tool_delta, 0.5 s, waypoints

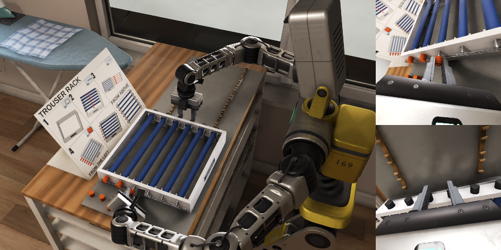R -18 1007 1070, 0 100 0, 92 0 -40, 42. L -202 1007 708, -6 47 88, 70 65 -30, 17. Base. Camera 1063, -1 70 71, 100 2 0

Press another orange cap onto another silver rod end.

R498500500501500500501 L507500508499500500483 B499500500
